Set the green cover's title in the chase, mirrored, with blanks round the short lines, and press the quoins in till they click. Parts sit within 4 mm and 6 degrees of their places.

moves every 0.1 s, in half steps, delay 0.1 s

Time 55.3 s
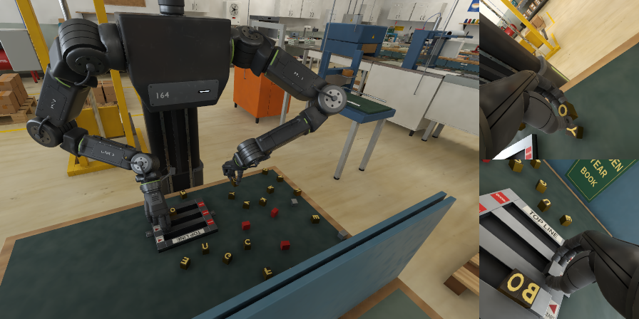C533 R447648376500600499547499412024t513520604i520556605m505556605r492536547l482535543e363583408 L499637420501600498556497417019t512479605i520448606m505446605r491466548l482466543e569562420

R477444482500492500500t500494500i500507500m500508500l500500502e462474463 L373496427492510495500
R455446462500484500500i500506500r500498505l500498504 L372496425492510495500
R426464436500472500500t500498500r500499504l500499503 L372496425493510497500
R402480413502462499500m500501500l501498504 L375498426492510498500e380526408
R388490398502456499500r500500502l501499503 L383508432492508498500
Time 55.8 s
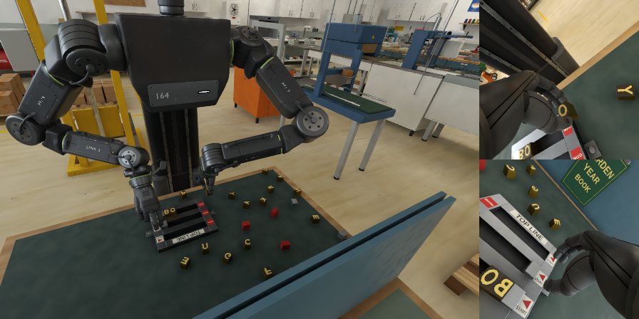C533 R439639369500600499555499417037t512514604i520564605m505565605r492534551l481534547e351572394 L474637405505600494549492413019t512479605i520448605m505446605r492465547l482465543e547572398

R382494392502456499500 L399516441492508498500
R392494400501458502500r500500502 L422520455
R407494412501464502500l500500501 L445520469496504500500
R429494433501470502500r500500502 L469514484
R447496453500478500500
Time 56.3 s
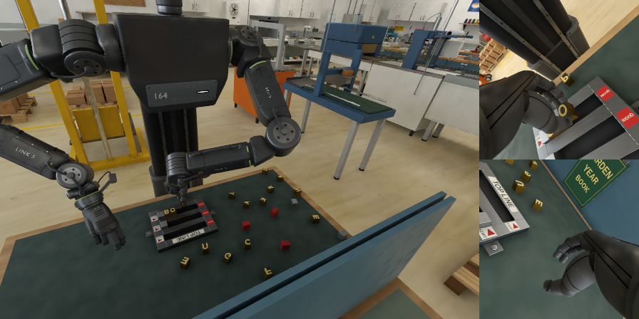C533 R417639350500600500576500435037t512514604i520564605m505565605r492534554l482533550e343544369 L456640394506599490545489412019t512479605i520448605m505446605r492465547l482465543e531575390

R468498473 L494502499
Rr500500501
hold
Lt503483495i499508498r500499499
R499498503
